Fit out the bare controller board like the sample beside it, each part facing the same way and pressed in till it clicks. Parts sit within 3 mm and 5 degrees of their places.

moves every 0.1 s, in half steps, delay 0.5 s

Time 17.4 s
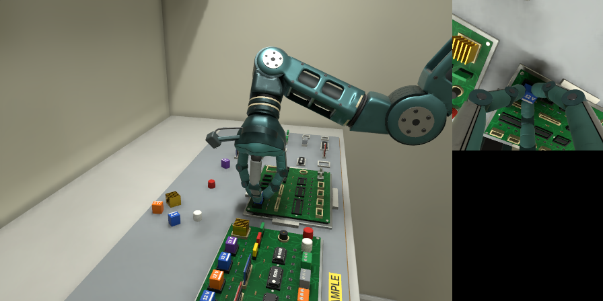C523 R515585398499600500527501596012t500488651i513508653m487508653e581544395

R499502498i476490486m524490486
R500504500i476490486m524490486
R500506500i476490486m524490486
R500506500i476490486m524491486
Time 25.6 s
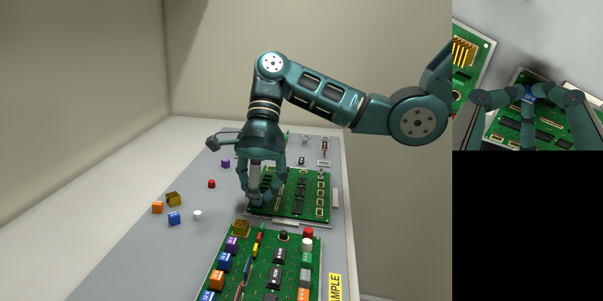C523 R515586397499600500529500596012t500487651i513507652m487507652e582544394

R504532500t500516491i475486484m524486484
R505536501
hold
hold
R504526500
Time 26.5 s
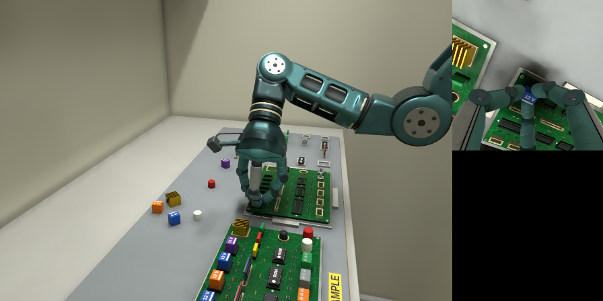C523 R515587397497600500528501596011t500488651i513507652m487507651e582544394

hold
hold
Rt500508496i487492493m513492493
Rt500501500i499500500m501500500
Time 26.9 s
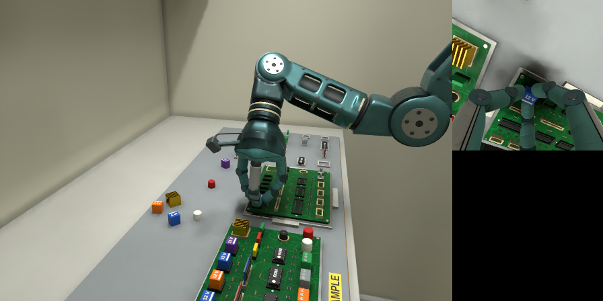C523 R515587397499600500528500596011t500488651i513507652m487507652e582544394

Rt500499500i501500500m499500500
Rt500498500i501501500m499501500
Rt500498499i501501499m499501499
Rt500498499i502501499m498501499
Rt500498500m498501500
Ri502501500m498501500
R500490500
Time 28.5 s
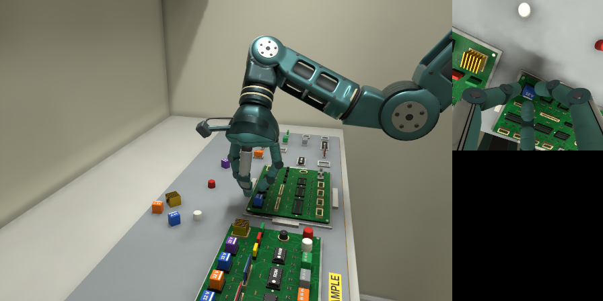C523 R507578395500600499535501594023t500481652i517510652m483510652e574539395

R475516494
R489508497
hold
hold
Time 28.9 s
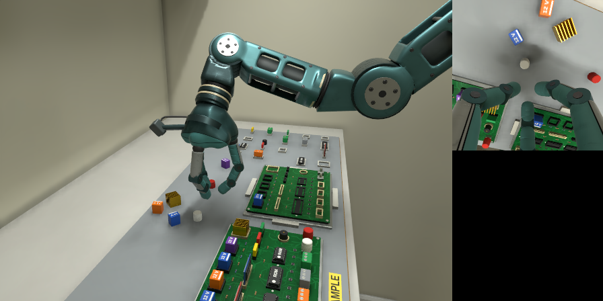C523 R490578391501600500547500588023t500480652i517510652m483510652e564532394

hold
R498518501t500499500i501501500m499501500
R498532501500502500500
R498540501t500499500
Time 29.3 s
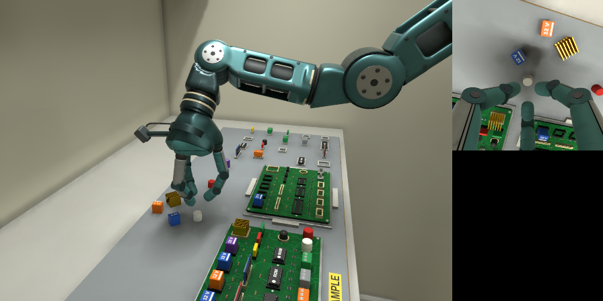C523 R485581390500600500550500586023t500480652i517510652m483510652e559527393

R500538500
R500530500
R500520500
R500510500
hold
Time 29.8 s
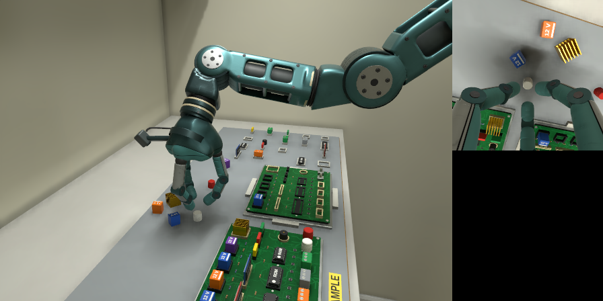C523 R485585390500600500551500586025t500479652i518510652m482510652e559527393

hold
hold
Rt500502500i498499500m502499500
Rt500505500i496498500m504498500
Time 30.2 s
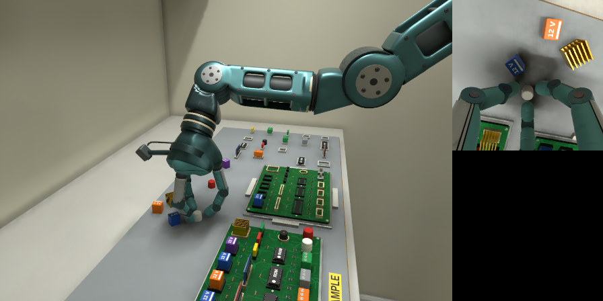C523 R485590390500600500551500586026t500479652i518511652m482511652e559527393

hold
Rt500505500i496498500m504498500
Rt500505500i496498500m504498500
Rt500505500i496498500m504498500
Rt500503500i496498500m502499500
Rt500503498i496498498m504498498
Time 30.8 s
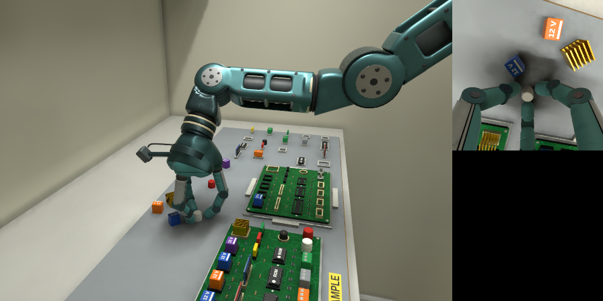C523 R485591390500600500551500586021t500482652i516509652m484509652e559527393

Rt500508496i490494494m510494494
Rt500511494i486492491m514492491
Rt500509496i489494494m511493494
hold
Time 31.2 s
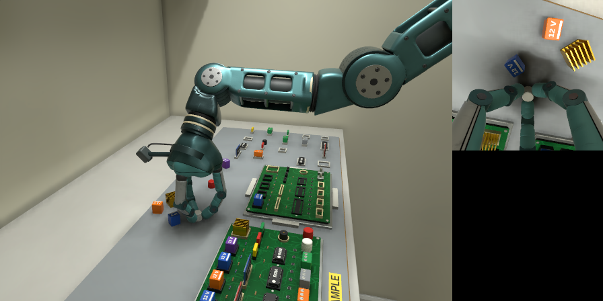C523 R485591390500600500551500586013t500486653i513508653m486508653e559527393

hold
R500484500
R501466502
R514448508500508500500
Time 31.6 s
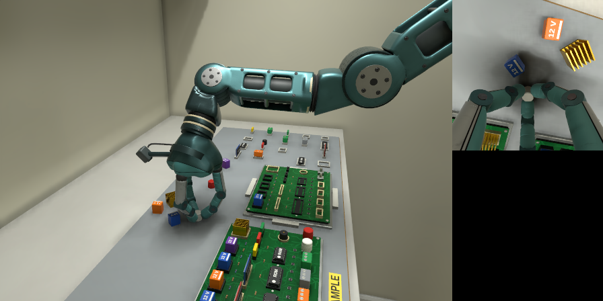C523 R485591390500600500551500586011t500487652i512507652m488507652e559527393

R533444516500518500500
R560454530500532500500t500509495i489494493m511493493
R581470542499544498500t500510494i487493492m513492492
R594484549499550498500t500512493i486492491m515491491
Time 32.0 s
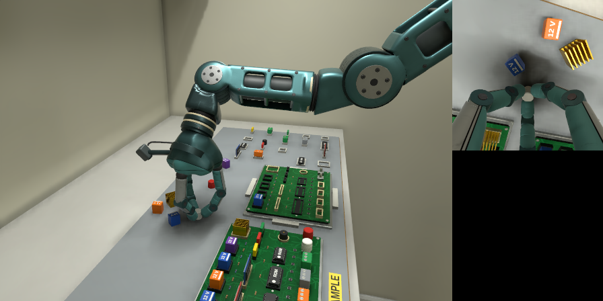C523 R485587390500600500551500586011t500487652i512507652m487507652e559527393

R595490550499552498500i485491491
R595494550502552499500
R593496551502552499500
R592498550499552498500
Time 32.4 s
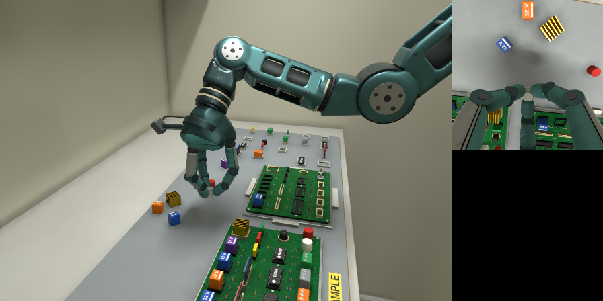C523 R496578396499600500567501574011t500487652i512507652m488507652e570537394

R593500551499552498500
R595502550501552497500
R594504549501552497500
R594506549502552499500
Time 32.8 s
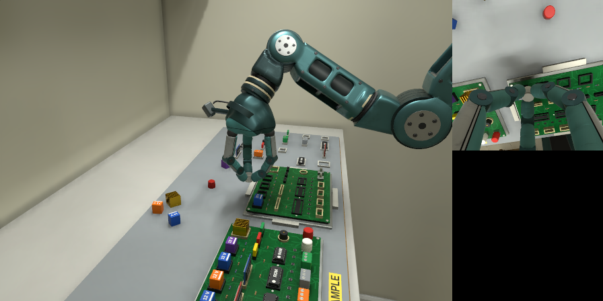C523 R515576406499600500589501545010t500488652i512507652m488507652e588547393

R591510548502550499500
R582516544501546497500
R568520536501538497500
R541526522502522499500
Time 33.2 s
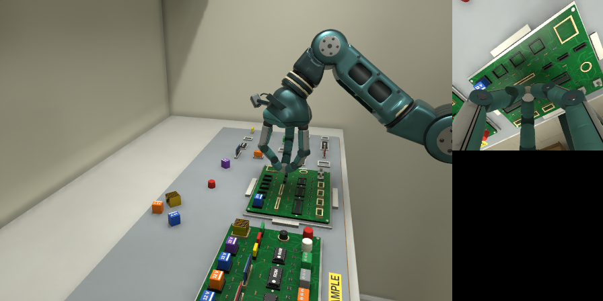C523 R535576416499600499600501509010t500488652i512507652m488507652e603552391

R514528508t500508496i490494494m510494494
R501520502
hold
Rm510493494
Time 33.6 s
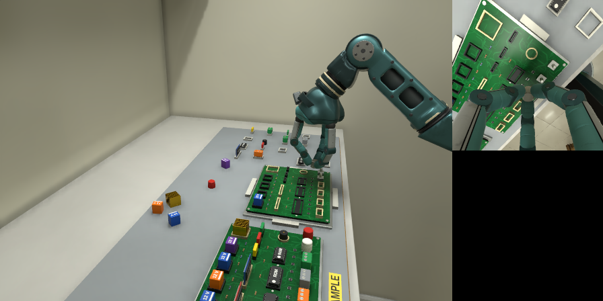C523 R552579425500600499597500477010t500488652i512507652m488507652e614555386

hold
hold
R497500499
R496502500
